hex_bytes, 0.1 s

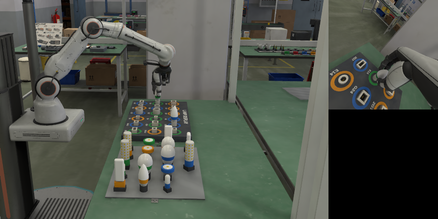R -32 568 1984, 0 100 0, -18 0 98, 30, tips 21 40 176, 34 90 178, 9 91 178, -14 57 94, -30 55 84. Base. Camera 662, 0 32 95, 100 -1 0

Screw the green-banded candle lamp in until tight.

7FD809804803804A09E6E80080F7FD8008008008007F97F180080080080C80D7F0800800800
